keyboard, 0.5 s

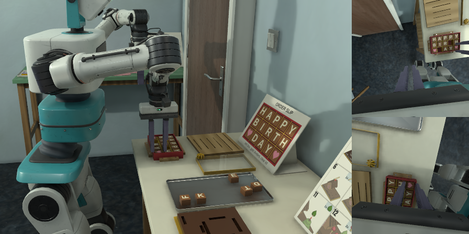R -55 521 1169, 0 100 0, -98 0 -21, 33. L -142 344 1454, 0 100 0, 20 0 -98, 14. Base. Camera 562, 0 33 95, 100 -2 0

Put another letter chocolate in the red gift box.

R> d18 r13 s17 e5
